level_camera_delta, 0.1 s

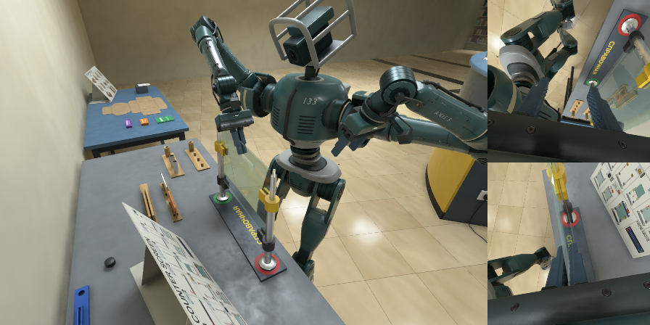R -6 373 685, 25 83 -50, -89 0 -45, 5. L 277 317 593, -19 90 38, -89 1 -46, 56. Base. Camera 721, 0 52 85, 100 0 0

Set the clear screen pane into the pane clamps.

R501499498499501500495 L500500500 B500500500
